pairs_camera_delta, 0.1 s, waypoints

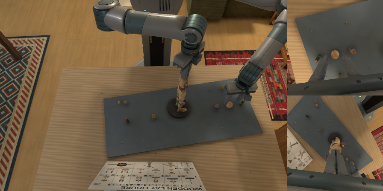R 172 -83 898, 5 48 88, 67 -67 32, 5. L 455 30 1113, 6 48 88, -100 9 2, 49. Base. Camera 1089, -6 -48 -88

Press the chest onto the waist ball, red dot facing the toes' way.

R: position x=+1 y=+6 z=+12 grip=-5 | L: position x=+0 y=+0 z=-1 | base forward=+0 left=+0 turn_left=+0.0
